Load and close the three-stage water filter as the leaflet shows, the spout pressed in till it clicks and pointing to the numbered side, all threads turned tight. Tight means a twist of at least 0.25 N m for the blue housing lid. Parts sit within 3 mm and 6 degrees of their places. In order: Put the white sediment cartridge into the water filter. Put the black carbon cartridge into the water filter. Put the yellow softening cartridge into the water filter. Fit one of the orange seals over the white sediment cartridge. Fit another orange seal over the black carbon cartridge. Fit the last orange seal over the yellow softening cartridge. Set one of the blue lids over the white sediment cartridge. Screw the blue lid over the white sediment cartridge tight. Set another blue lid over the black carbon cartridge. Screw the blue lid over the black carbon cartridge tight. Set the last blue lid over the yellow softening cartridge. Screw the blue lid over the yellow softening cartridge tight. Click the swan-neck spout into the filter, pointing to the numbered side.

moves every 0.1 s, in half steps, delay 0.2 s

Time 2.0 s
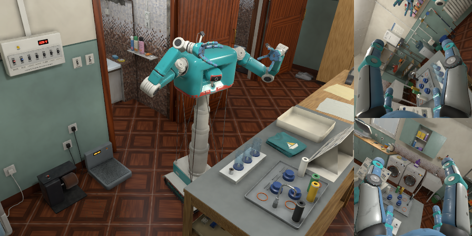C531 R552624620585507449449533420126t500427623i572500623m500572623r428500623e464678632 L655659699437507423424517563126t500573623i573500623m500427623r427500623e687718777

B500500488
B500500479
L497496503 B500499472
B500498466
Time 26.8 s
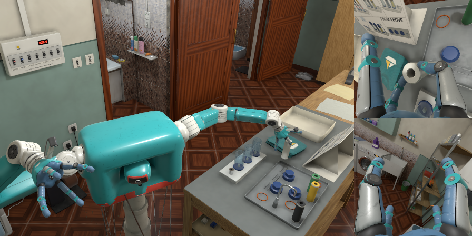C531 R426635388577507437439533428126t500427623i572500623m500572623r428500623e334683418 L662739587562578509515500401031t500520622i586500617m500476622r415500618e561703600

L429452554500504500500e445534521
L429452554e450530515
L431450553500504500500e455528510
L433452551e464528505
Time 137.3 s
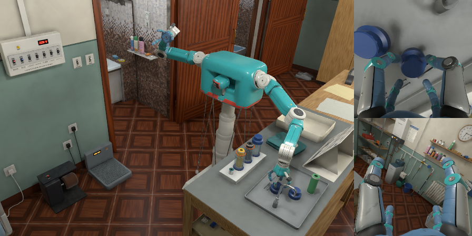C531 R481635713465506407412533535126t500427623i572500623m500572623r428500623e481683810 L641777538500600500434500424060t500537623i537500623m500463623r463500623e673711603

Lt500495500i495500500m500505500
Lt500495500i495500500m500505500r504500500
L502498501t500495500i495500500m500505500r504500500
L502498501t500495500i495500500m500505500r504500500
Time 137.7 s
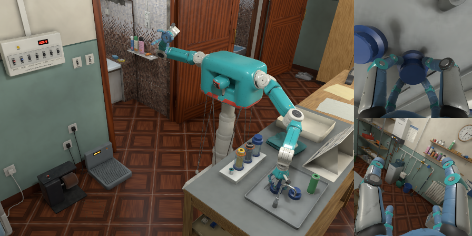C531 R481635713465506407412533535126t500427623i572500623m500572623r428500623e481683810 L641780538500600500435500424050t500531623i532500623m500468623r468500623e670713603

Lt500501500i495500500m500499500r499500500
L501494502t500493497i490500496m500510496r510500497
L501476502t500485494i480500491m500521491r520500492e509498502
L499454504t500479491i473500487m500529487r529500487
L494436516500498500500m500527488
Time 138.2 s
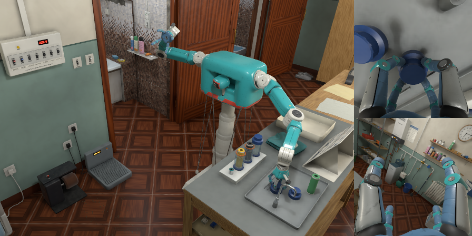C531 R481635713465506407412533535126t500427623i572500623m500572623r428500623e481683810 L641780538500600500434500424045t500529623i528500623m500470623r470500623e671713603

L487424530500496500500r527500488
L476426552500494500500
L468434568501492502500
L464442576502492501500
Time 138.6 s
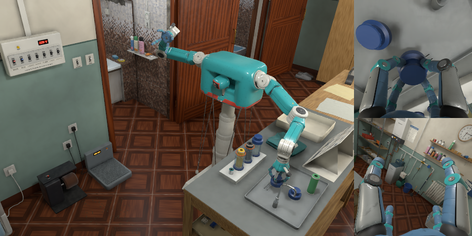C531 R481635713465506407412533535126t500427623i572500623m500572623r428500623e481683810 L639768542500600500436500424042t500527623i527500622m500472622r471500622e677708603

L463444578502492499500
L463444578500492500500e520480507
L463444580500492500500
L461444581502492501500
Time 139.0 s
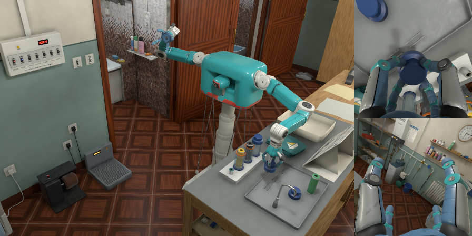C531 R482635713465506407412533535126t500427623i572500623m500572623r428500623e481683810 L631755557500600500440500420042t500527623i527500622m500472622r471500622e685701606

L461444579502492499500
L461446579502492499500
L463446578500492500500
L463450578500494500500e489472490
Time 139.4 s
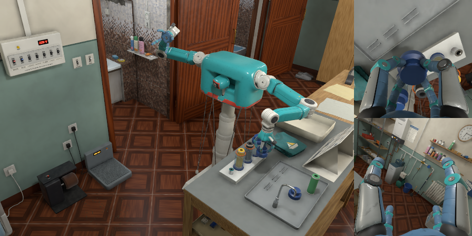C531 R482635713465506407412533535126t500427623i572500623m500572623r428500623e481683810 L623743575500600500445500417042t500527623i527500622m500472622r471500622e687697606

L464462576502494501500e485478490
L473496555502494501500
L485530531
L495528514
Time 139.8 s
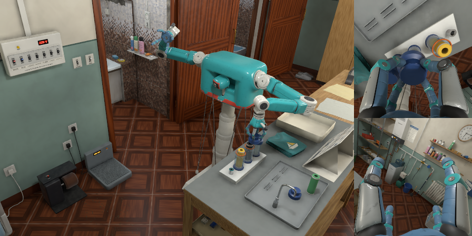C531 R481635713465506407412533535126t500427623i572500623m500572623r428500623e481683810 L614733592500600500449500414042t500527623i527500622m500472622r471500622e684693604

L499508504
hold
hold
L502512499
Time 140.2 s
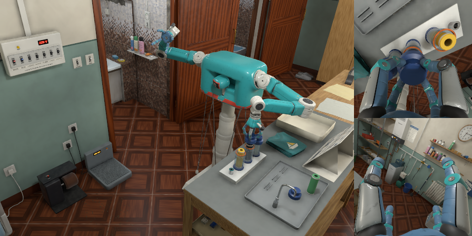C531 R482635713465506407412533535126t500427623i572500623m500572623r428500623e481683810 L612738596500600500451500413042t500527623i527500622m500472622r471500622e683696604

L502528499
L500532500
L500528500
L502520501m499526489
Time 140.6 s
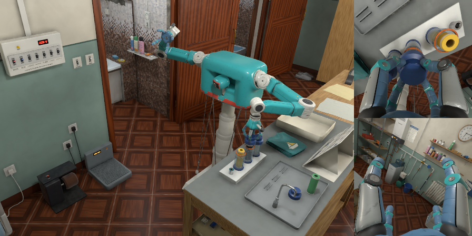C531 R481635713465506407412533535126t500427623i572500623m500572623r428500623e481683810 L612741596500600501451500413042t500527623i527500622m500472622r471500622e683697604

L502514501500492500500m499526489
L501510502500460500500m499526489
L501506502500426500500m499526489
L501504502499410498500m499527489
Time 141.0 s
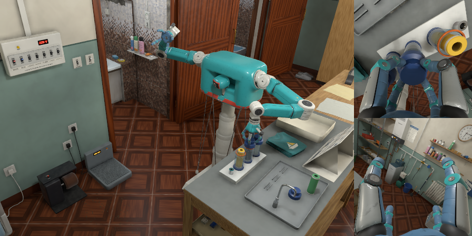C531 R481635713465506407412533535126t500427623i572500623m500572623r428500623e481683810 L612747596500600501453500412042t500527623i527500622m500472622r471500622e684699605

L503504503499406498500m499527489
L502506501501406498500m499527488
L501506502502406499500m498527488
L499504498500406500500m498527488
